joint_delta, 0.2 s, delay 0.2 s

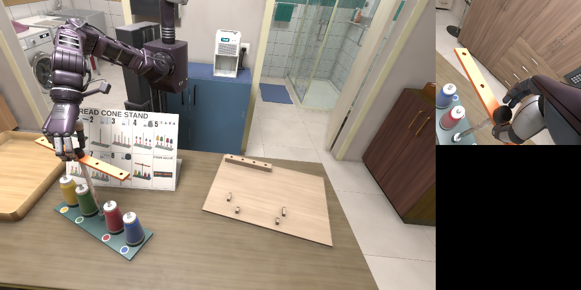R joints 38 130 -58 78 -76 53 -148, 178 -685 1141, 1 -1 -100, 35 -94 2, 36, tips 13 15 104, 20 64 105, 5 64 105, -9 34 55, -18 32 50. Torso joints 648. Base. Camera 624 -980 1516, -23 76 -61, 94 34 7

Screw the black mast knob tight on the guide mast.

R501499498501499498501488t500506500i500493500m500492500r500500500l500500499 B500500500
